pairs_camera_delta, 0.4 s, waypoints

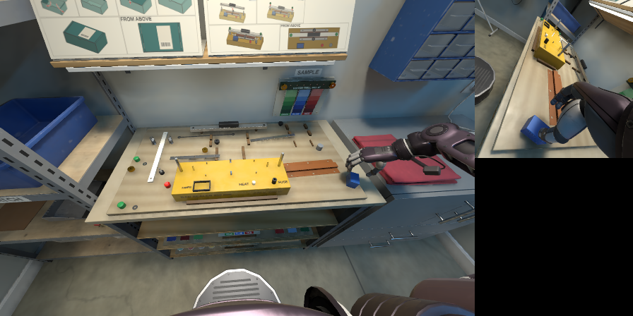R 425 47 551, 0 66 75, -92 -29 26, 46, tips 13 10 104, 18 68 105, 3 69 105, -10 69 102, -23 70 92. Base. Camera 544, 0 -66 -75

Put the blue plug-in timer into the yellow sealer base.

position x=+11 y=+32 z=+40 rotation rx=+0.4 ry=+0.7 rz=+0.4 grip=+1 thumb thumb_x=+0 thumb_y=+0 thumb_z=+0 index index_x=+0 index_y=+0 index_z=+0 middle middle_x=+0 middle_y=+0 middle_z=+0 ring ring_x=+0 ring_y=+0 ring_z=+0 little little_x=+0 little_y=+0 little_z=+0 | base forward=+0 left=+0 turn_left=+0.0
